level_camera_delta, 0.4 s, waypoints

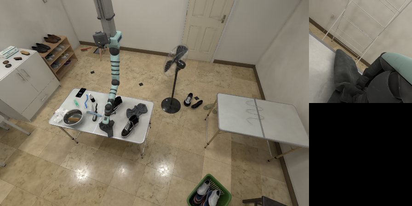R -527 1534 798, -4 98 -21, -19 -21 -96, 4, tips 15 37 125, 21 55 126, 5 56 125, -12 43 56, -28 40 51. Base. Camera 1563, 1 80 60, 100 -1 0

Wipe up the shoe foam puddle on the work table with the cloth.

R523502498500500500496t504536481i498480491m500484491r500499501l500500500 B500500500
